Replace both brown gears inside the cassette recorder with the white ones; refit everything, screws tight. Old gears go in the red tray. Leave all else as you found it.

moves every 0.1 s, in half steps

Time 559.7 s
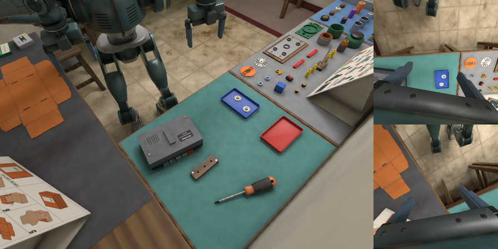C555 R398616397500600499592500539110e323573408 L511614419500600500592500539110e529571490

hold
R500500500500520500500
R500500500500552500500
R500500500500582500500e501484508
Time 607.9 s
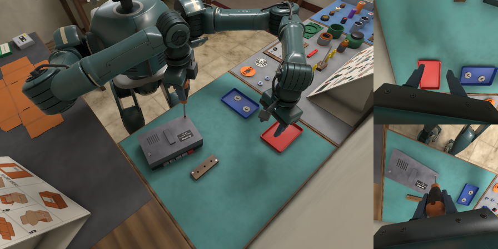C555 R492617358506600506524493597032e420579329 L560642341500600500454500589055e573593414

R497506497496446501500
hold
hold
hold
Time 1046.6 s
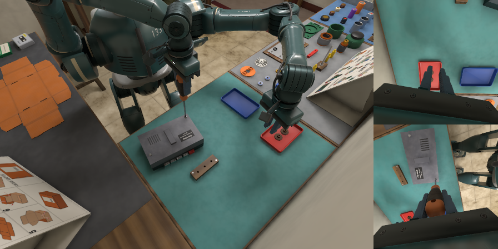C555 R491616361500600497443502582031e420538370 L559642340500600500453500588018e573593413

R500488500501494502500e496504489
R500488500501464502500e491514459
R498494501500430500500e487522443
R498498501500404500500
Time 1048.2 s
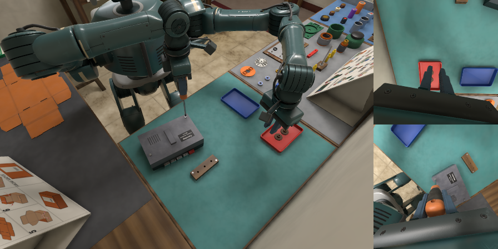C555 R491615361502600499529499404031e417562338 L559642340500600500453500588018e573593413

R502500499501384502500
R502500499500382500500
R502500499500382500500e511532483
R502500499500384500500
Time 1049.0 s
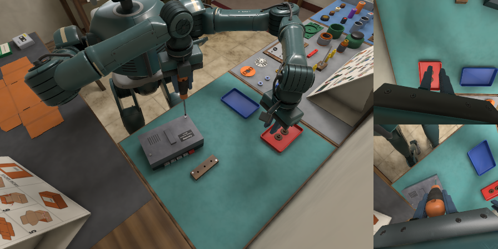C555 R491615362500600500593500538031e423575332 L559642340500600500453499588018e573593413

R503500501501414502500e508508499
R500498500500446500500
R500498500
hold
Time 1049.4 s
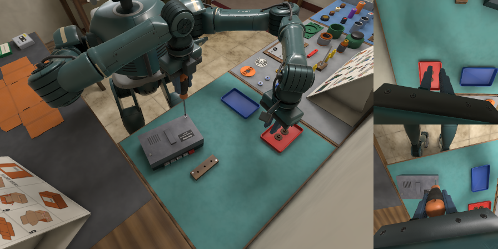C555 R492615362499600500576500565031e424576331 L559642340500600500453500588018e573593413

hold
R500508500500500500500
R500516500500506500500
R497512499500534500500
R497504499500568500500
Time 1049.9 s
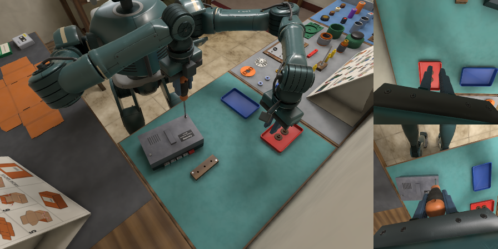C555 R491616362499600500581501558032e424576331 L559642340500600500453499588018e573593413

R497504499500596500500e486474508
R498504501501608502500
R498504501501616502500
R498504501501618502500
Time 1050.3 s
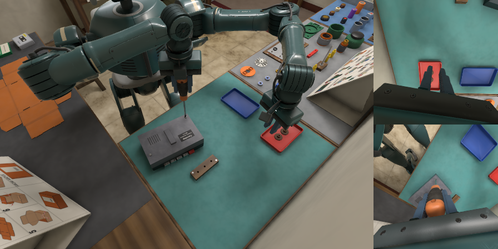C555 R491616361500600500599500488031e421571333 L559642340500600500453499588018e573593413

R497504503500618500500e487466516
R497504503500616500500
R499504503500618500500
R499504503503616501500e490464523
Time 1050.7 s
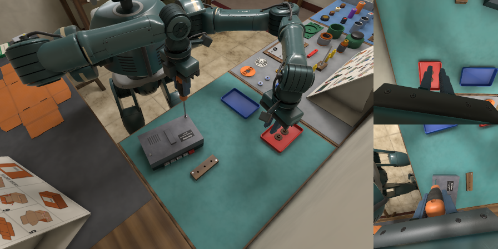C555 R491616361501600500558499418031e418564336 L559642340500600500453500588018e573593413

R500504504502618499500
R500504504500618500500
R501504504500618500500
R501504504500616500500e498462535
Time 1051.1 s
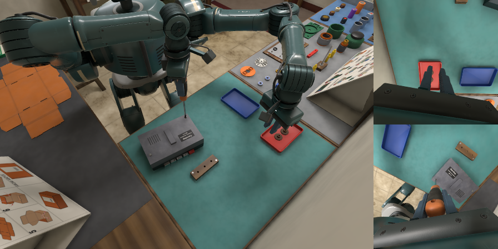C555 R490616362501600499477499403031e417556342 L559642340500600500453500588018e573593413

R501504504500616500500
R503504503500616500500
R503504501502618499500e503462546
R503504501500618500500
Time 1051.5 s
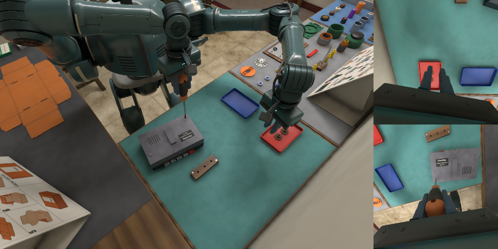C555 R491616362501600498413500451031e417548351 L559642340500600500453500588018e573593413

R503504503500618500500
R503504501500616500500
R503504501500618500500
R504504499500616500500
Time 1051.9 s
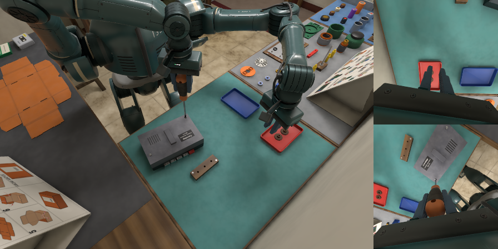C555 R491616361500600498405501533031e418542361 L559642340500600500453499588018e573593413

R504504499500604500500e511486534
R502504499500590500500
R502504499498554501500
R500504500498520501500
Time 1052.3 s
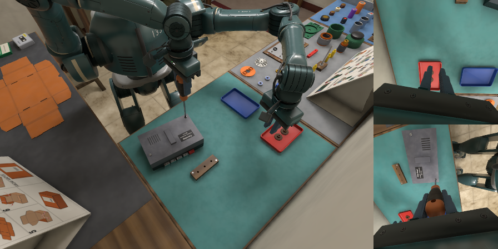C555 R491616361500600498441502581031e419539367 L559642340500600500453500588018e573593413

hold
hold
R500496500
R501488502500494500500
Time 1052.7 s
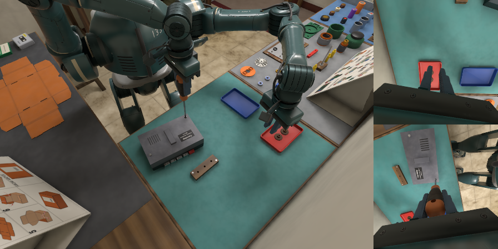C555 R491616361500600498443502582031e419539368 L559642340500600500453500588018e573593413

R501488502500464500500
R498494501500430500500
R498500501500404500500
R498500501500390500500
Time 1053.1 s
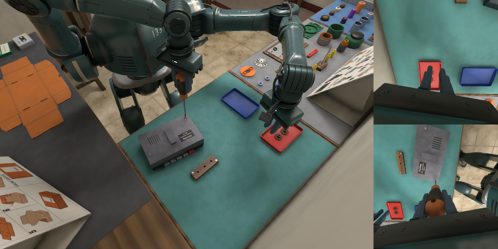C555 R491615362500600497414501551031e418541362 L559642340500600500453499588018e573593413

R498500501500386500500
R497500499500384500500
R497500499500384500500
R497498499500384500500
